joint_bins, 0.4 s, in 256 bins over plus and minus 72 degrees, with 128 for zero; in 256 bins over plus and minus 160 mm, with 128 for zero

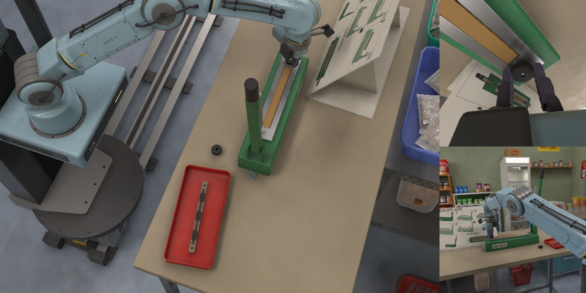R joints -35 57 -25 49 -6 92 113, 671 300 89, 0 1 -100, -83 56 0, 26. Torso joints 456. Base. Camera 823 -599 1329, -18 42 -89, 94 34 -3

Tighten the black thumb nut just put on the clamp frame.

133 131 143 119 113 132 64 132 128 128 128 128
